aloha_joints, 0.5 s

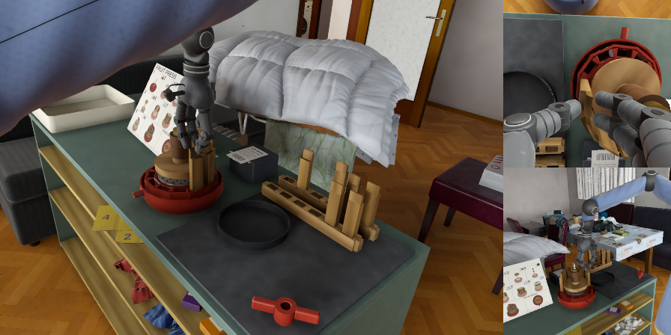R joints 114 10 -108 104 -68 19 94, 679 126 197, 0 5 -100, 0 100 5, 15, tips 0 -19 176, 15 19 178, -15 18 178. Torso joints 603. Base. Camera 229 -636 600, 57 68 -47, 78 -62 6
[1.994, 0.181, -1.878, 1.821, -1.194, 0.335, 1.647, 0.10, 0.000, -0.019, 0.176, 0.015, 0.019, 0.178, -0.015, 0.018, 0.178, 0.603, 0.000, 0.000, 0.000]

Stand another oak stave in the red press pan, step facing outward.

[2.085, 0.252, -1.934, 1.787, -1.202, 0.441, 1.180, 0.13, 0.000, -0.021, 0.176, 0.015, 0.021, 0.178, -0.015, 0.021, 0.178, 0.602, 0.000, 0.000, 0.000]
